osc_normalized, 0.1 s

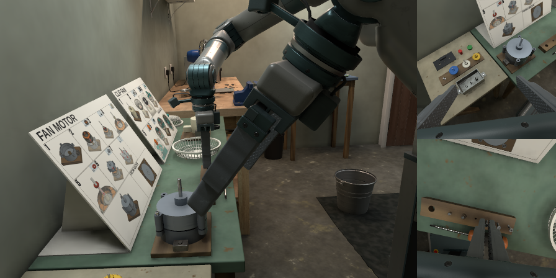R 467 -282 54, 0 0 -100, -12 -99 0, 8. L 520 216 235, 45 -36 -82, -63 -78 0, 128. Base. Camera 603 570 403, -16 -94 -30, -98 18 -5

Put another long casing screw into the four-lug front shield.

[-0.001, 0.000, 0.057, 0.000, 0.000, 0.000, 1.00, 0.000, 0.000, 0.000, 0.000, 0.000, 0.000, -1.00, 0.000, 0.000, 0.000]
